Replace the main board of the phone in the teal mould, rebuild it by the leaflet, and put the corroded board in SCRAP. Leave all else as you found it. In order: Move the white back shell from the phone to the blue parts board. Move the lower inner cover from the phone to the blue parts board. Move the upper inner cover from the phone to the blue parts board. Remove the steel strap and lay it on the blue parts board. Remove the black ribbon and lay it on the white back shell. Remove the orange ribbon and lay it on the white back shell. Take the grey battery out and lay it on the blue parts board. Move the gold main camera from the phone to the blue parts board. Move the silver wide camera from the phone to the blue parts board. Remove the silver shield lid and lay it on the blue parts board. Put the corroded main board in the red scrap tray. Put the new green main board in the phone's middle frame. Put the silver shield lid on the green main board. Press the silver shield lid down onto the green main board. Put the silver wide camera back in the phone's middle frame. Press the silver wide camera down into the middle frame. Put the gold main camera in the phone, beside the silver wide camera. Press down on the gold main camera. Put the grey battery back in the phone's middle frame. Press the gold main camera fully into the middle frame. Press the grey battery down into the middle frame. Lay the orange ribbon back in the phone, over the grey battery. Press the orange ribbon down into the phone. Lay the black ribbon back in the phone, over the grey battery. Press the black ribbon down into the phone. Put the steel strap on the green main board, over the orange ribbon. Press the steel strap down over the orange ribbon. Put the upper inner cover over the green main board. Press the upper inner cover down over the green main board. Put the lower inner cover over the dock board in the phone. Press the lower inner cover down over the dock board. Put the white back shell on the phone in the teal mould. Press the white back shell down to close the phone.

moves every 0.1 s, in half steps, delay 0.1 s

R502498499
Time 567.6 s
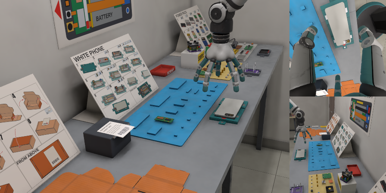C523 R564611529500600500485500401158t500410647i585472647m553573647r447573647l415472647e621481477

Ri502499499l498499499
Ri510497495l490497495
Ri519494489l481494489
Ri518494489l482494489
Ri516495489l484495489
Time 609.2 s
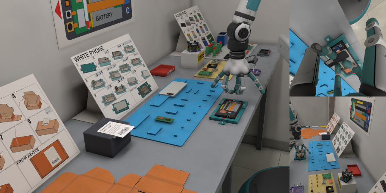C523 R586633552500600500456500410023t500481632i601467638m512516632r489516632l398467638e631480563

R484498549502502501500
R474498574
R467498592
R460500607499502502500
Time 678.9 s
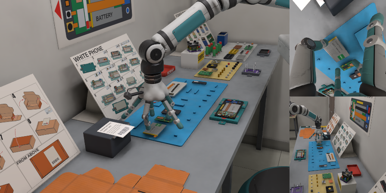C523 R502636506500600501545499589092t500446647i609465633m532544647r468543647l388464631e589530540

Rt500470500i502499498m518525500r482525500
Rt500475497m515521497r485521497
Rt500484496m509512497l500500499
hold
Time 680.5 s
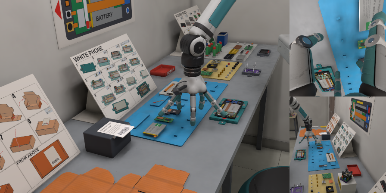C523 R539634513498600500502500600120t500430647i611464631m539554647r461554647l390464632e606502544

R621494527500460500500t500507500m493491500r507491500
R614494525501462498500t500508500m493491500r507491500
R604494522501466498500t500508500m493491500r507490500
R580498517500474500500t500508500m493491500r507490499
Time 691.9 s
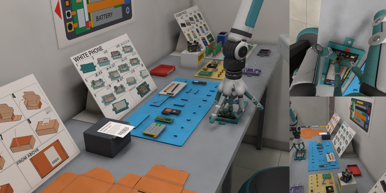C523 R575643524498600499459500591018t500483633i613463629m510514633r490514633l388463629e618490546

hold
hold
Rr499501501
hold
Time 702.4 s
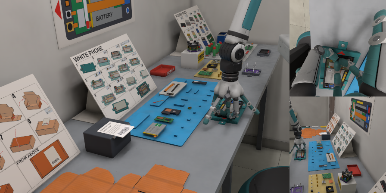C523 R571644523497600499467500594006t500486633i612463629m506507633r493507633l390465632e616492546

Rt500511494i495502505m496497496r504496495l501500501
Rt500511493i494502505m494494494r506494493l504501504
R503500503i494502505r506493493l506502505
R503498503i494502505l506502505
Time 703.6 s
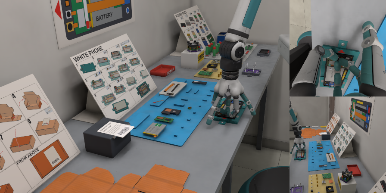C523 R571642523497600499467500594006t500488633i594469643m507508632r493508633l405469643e617491546

R502460501l502501501
R502458501i497501502l502501501
R502472501i496501502l502501501
hold
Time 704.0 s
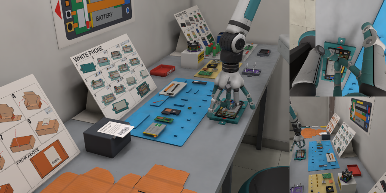C523 R571635523497600499467500594006t500488633i593470643m507508632r493508633l408470644e622487549

Ri498500500l502500501
R501498502i499500500
hold
hold
hold
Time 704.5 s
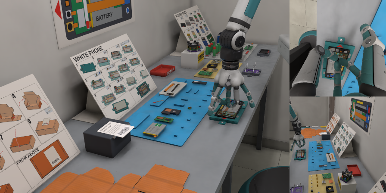C523 R571634523497600499467500594006t500488633i590471645m507508632r493508633l411471645e623486549

R492498519
R480498540
R468498561
R459498578
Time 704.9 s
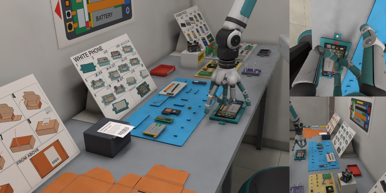C523 R568634529497600499467500594006t500488633i590471645m507508632r493508633l411471645e622486551

R450498592
R446498601
R445498603
R448502599
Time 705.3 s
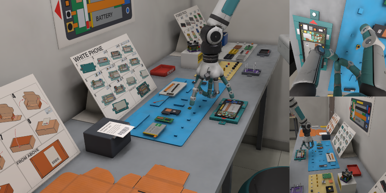C523 R556634549498600499467500594006t500488633i590471645m507508632r493508633l411471645e617488560

R458520581m493494494
R468538559
R485546531
R497542512
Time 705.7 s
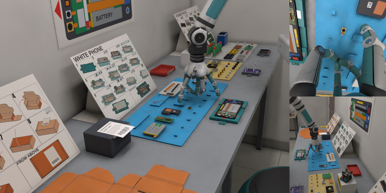C523 R547639565498600499467500594006t500488633i590471645m506508633r493509633l411471645e609493568

R501528502
R502516501
R502510501
R502508501
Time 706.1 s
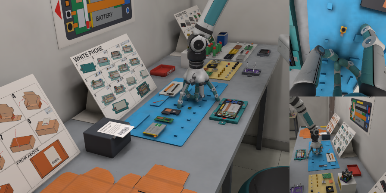C523 R547645565498600499467500594006t500488633i590471644m506508633r493509633l409469644e604497568

hold
hold
Rt500508494m495495495r505494494l501501501
Rt500503498m498498498r502498498l501500500
Rt500499500m500501500r500501500l501500500
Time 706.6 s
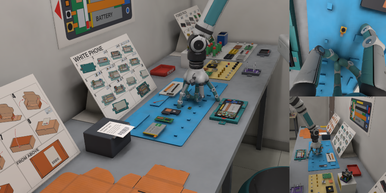C523 R547645565497600499467500594006t500488633i590470644m506508633r493509633l408469644e604497569

Rl501500500
Rt500498500m501501500r499501500
Rt500498500m501501500r499501500
Rt500496500i501500500m502503500r498503500l501501501
Rt500496500i507498496m503504500r498504500l496500498
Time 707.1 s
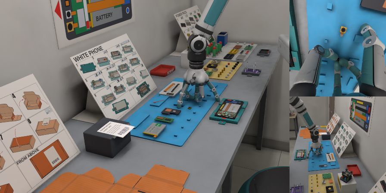C523 R547645565497600499467500594009t500486633i590470644m507509633r492510633l407469643e604497569

Ri509497495l486497492
Ri520494487l486497491
Rl487497491
R504494501i517495486l489497491
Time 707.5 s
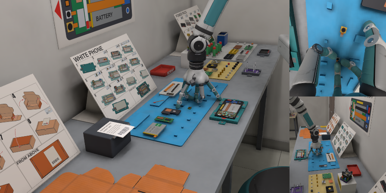C523 R547646565497600499467500594017t500483633i599467639m510513633r490513633l397467638e604498568

R506486502i507498494l490496491
R506474502i503499497l490495490
R506462500501498498500l490494490
R506444495500490500500i499500501
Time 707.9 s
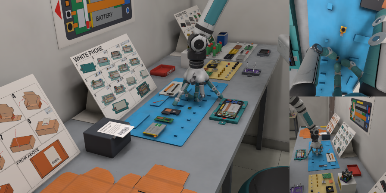C523 R547644565497600499467500594018t500483633i614463628m510513633r490513633l391465633e605496568

R510438488500478500500l496499496
R519456476500458500500l499500499
R527482466502440501500
R532498461504432499500
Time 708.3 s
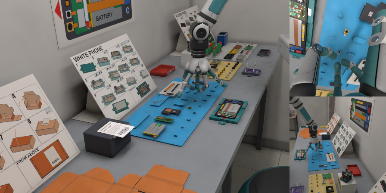C523 R549633562497600499450499586018t500483633i613463629m510513633r490513633l387463629e613489567

R533500459502430501500
R533498459502430501500
R532496461502430501500
R533498459502428499500
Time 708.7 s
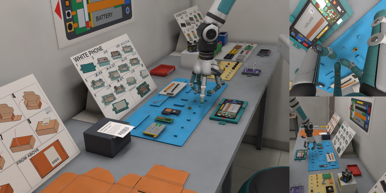C523 R556633553497600500413497549018t500483633i613463629m510513633r490513633l388464630e617487563

R533500459502430499500
R533498459502430501500
R532498461502430501500
R532498461502430499500
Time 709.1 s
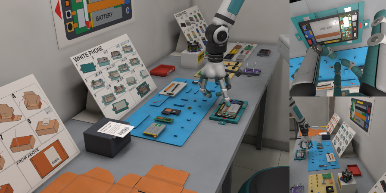C523 R563632544497600501400497497018t500483633i613463629m510513633r490513633l388464630e620486559

R531498459502430499500
R533498459502430499500
R532498461502430499500
R530498463502434501500
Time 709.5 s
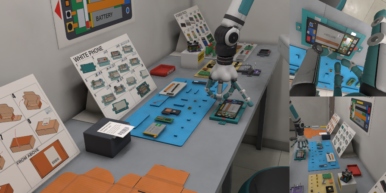C523 R569633535497600502416498445018t500483633i613463629m510513633r490513633l388464630e623484554

R528500467502442501500
R522504475502456499500
R515508486501470498500
R508506494500484500500
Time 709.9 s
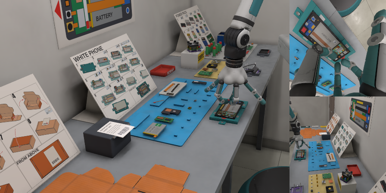C523 R575633527496600503447500415018t500483633i613463629m510513633r490513633l388464630e626484551

R502502499
hold
hold
hold
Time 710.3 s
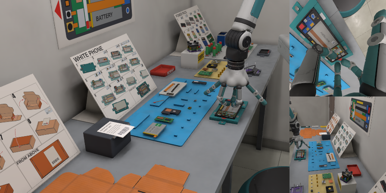C523 R576634526496600502454500411018t500483633i613463629m510513633r490513633l388464630e625485550

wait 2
R501514502
R501530502
R502538501
R504536501498502499500
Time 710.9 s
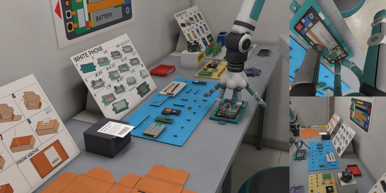C523 R576638526496600502453500411018t500483633i613463629m510513633r490513633l388464630e623486549

R503528503
R501518502500500500500
R502510501
R502506501
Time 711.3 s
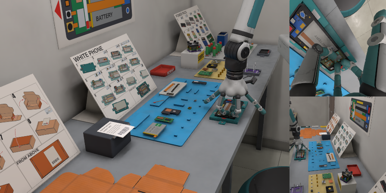C523 R576644526497600502453500412018t500483633i613463629m510513633r490513633l388464630e618490546

R501502502
Rm500501500r500500499
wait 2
Rt500504500m498498500r502497500l499500499
R502496501t500505500m497497500r503497500
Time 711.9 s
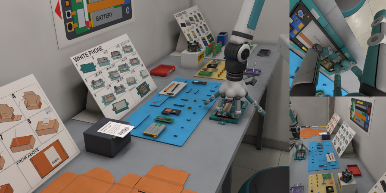C523 R576645526497600502453500412017t500483633i613463629m510513632r490513632l388464630e617491546

Rt500505500r503497500
Rt500500499m499498500r500501500
Rt500503497i499501501m499498498r501497498l499499499
Rt500504497i497501503m499497497r502497497l501500500
Rt500505497i495502504m498497497r502496497l502501502
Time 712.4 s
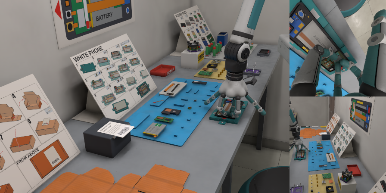C523 R576645526497600502453500412013t500486633i612463629m508512633r492512633l389464631e618491546

Ri494502505m498496497r503496497l503501503
Rt500506497i495502504l506502505
R501498502t500506496i494502505m498495496r503495496l505501504
R501496502i494502505m497494496l504501503
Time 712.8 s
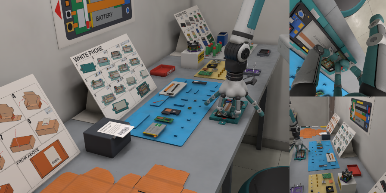C523 R576645526497600502453500412013t500486633i607466634m508512633r492512633l392465634e618491546

R501494502t500507495i494502504m497494495r503494495l504501503
R501492502i496501503m496493495r504493495l505502503
R502490501t500508494i497501502l505502503
R504492501t500509493i495501503m497493495l505502503
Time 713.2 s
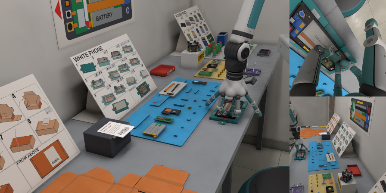C523 R576644526497600502453500412012t500486633i600468640m507512632r492512632l398467638e618490546

R502492501i497501502r503493495l507502504
R501492502i497501502m498493495l507502504
R501490502t500509493i497501502m498492495r504495496l506502503
R502482501t500508494i498501501m498490494l505502502
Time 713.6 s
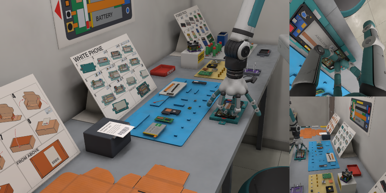C523 R576643526497600502453500412008t500488632i597469642m507513633r494507629l405469642e619489547

R502472501
R504462501t500506496m496488491l502501501
R503456503i498500501
R501470502
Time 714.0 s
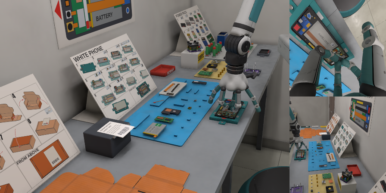C523 R576637526497600502453500412006t500490631i594470643m509514635r497505628l410471644e623486549

Rt500504497m493488489
hold
hold
hold
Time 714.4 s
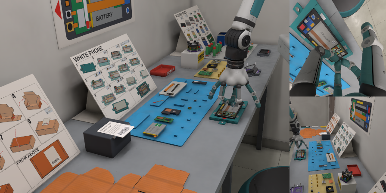C523 R576634526497600502453500412006t500490631i593470644m509514635r497505628l411471645e626484550

hold
Rt500504498m494487488
hold
hold
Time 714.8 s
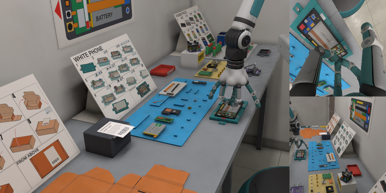C523 R576634526497600502453500412006t500489631i593470644m508514634r497505628l411471645e626484550

R491498510500512500500
R476498518500526500500t500508494m496489492
R461498528498540499500
R448498535498550499500
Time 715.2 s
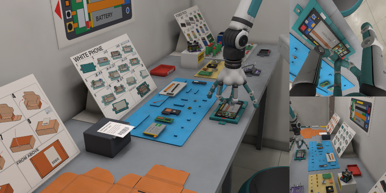C523 R573633528497600502445500417005t500487635i593470644m507512631r496504627l411471645e624485551

R440498541500560500500
R435498546500566500500t500510493m497490495r501500501
R434498547500568500500
R432498547500568500500
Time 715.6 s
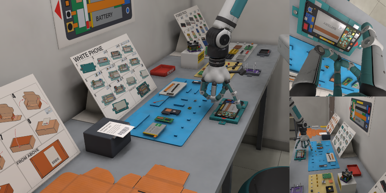C523 R560633536499600502414500448005t500487635i593470644m507512631r496504627l411471645e617488555

R433498545500566500500
R435498546502566501500
R434498547501568502500t500509492m496488491
R435500546501566502500
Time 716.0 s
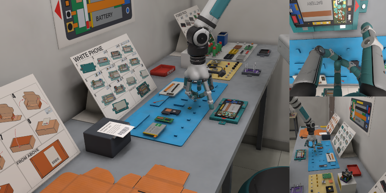C523 R545633546501600503400501498005t500488634i593470644m507513634r497504628l411471645e609493559

R440514541502560501500
R451528534502550501500
R473540521502530501500
R491542510
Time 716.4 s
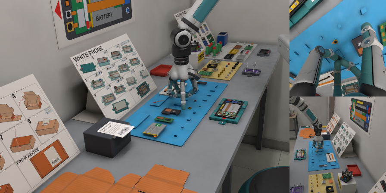C523 R531637555502600503409501542005t500488634i593470644m507513634r497504628l411471645e601501563

R499530502
R502516501499500502500
R504508501
R504508501
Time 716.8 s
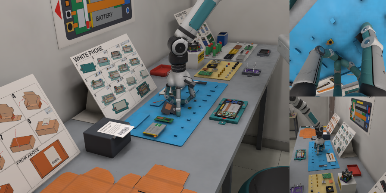C523 R530644556502600503411500546005t500488634i593469644m507513634r497504628l411471645e597506563

hold
Rm497488492
hold
hold
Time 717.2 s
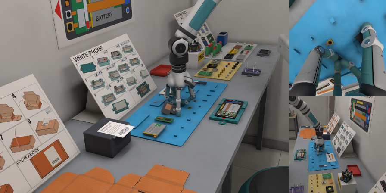C523 R530644556501600502411500546005t500488634i593469644m507513634r497504628l411471645e597506563

R504504501t500504497m498493496
Rt500500501i501500500m500499500
Rt500499500i501500500m500501500r500501500
Ri499500500m501501500r499501500
Rt500498499i501500499m501502500r499502500
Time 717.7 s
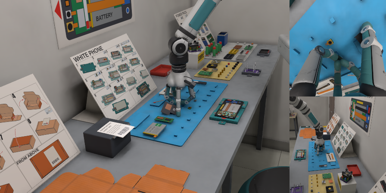C523 R530644556501600502411500546005t500488634i594469644m507513634r497504628l411471645e597506563

Rt500498500m501502500r499502500
Rt500495500i500501500m503504500r497504501
Rm502502500
Rm501501500
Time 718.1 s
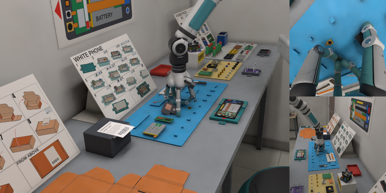C523 R530645556501600502411500546011t500485634i594468643m509515634r495506628l411471645e597506563

Ri499501501r499501500
R504500501
R504494501
R504484499
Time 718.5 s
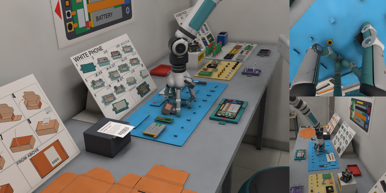C523 R530644556501600502411500546016t500482634i594469643m510516634r494508629l411471645e597506563

R504470499
R509454496502508501500i502499499r499501501l497499499
R522442490500522500500i507498496m500499499r498502501l492497496
R537452480499540502500t500501499i511497493m500498499r498504502l485495491
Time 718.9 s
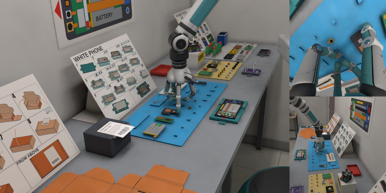C523 R530639556502600503413500549016t500482634i593469644m510516634r493508629l410471645e600502563

R553476469501558504500i510497493r498504503l486495491
R563494462501568502500i509498494r498503503l488496491
R564498460499572502500i508498493l490497492
R563498462497572503500i507498494m500499500r499501501
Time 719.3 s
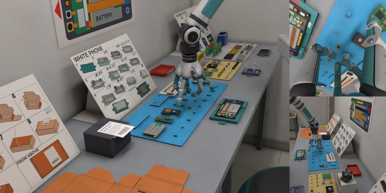C523 R541633549501600503439498579018t500483633i605466636m510515633r491512631l395466636e608494560

R565498463497572503500i504499497
R565498463499572504500l498499498
R565498463499572502500i504499496
R563498464498570501500i503499497
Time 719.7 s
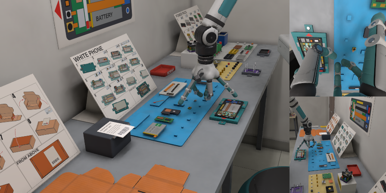C523 R554632540499600502489498599018t500483633i610465632m510514633r490513632l388464630e615489557

R558498467497566503500
R550502473498554501500
R537508480498540499500
R522508488498524499500
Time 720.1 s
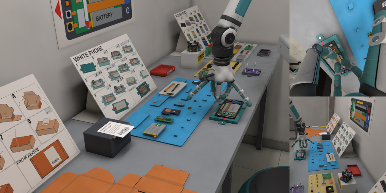C523 R567633533498600501537499593018t500483633i612464630m510514633r490513632l388463629e621486553

hold
hold
R502498501500500500500
R502498501
